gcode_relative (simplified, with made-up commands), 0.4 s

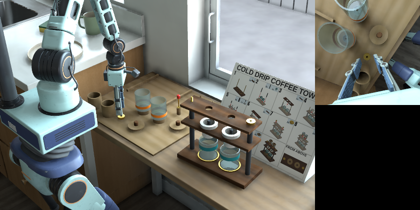R 357 105 808, 0 0 -100, -74 -67 0, 47. Base. Camera -689 -1292 1881, 57 63 -53, 73 -69 -4

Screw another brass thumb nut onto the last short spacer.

G91 G1 X-0.1 Y-0.2 Z-2.0
